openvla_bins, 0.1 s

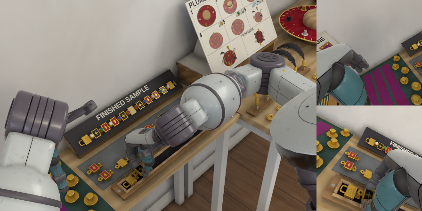R -56 185 1123, -4 81 59, -66 -46 59, 13, tips 21 34 153, 23 79 155, 9 56 78. L -251 134 808, 5 76 64, 73 42 -55, 119, tips 22 14 152, 30 -130 154, 6 -130 154. Base. Camera 1689, -5 -76 -64

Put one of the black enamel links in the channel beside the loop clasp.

128 130 130 128 128 127 0 128 127 128 128 129 128 128 128 128 128 128 128 128 128 128 255 128 128 128 128 128 128 128 128 128 128 128 128
